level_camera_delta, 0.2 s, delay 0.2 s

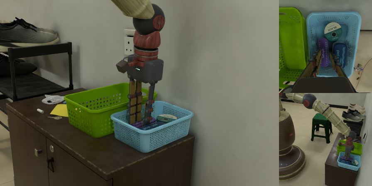R 14 356 862, -4 100 5, 72 7 -69, 32. Camera 413, 1 31 95, 100 -3 0

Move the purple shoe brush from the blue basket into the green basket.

R496496500496500496507
